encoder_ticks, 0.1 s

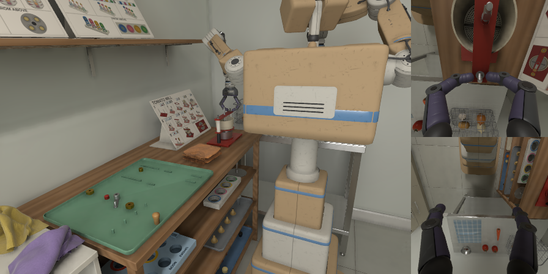R joints 141 -10 -100 90 -68 49 106, 283 15 329, 0 0 -100, 0 100 0, 126, tips 0 -74 146, 0 74 147. L joints -47 137 18 91 -50 29 46, 391 477 153, -3 0 -100, -12 99 1, 21, tips 0 19 130, 0 -19 130. Torso joints 543. Base. Camera -994 -112 518, 83 46 -33, 47 -88 -5
3652,1929,910,3072,1278,2606,3255,126,0,-74,146,0,74,147,1515,3605,2248,3087,1475,2380,2568,21,0,19,130,0,-19,130,543,0,0,2048

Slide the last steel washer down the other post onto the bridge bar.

3652,1929,910,3072,1278,2606,3255,126,0,-74,146,0,74,147,1523,3605,2245,3089,1470,2384,2566,22,0,19,130,0,-19,131,543,0,0,2048
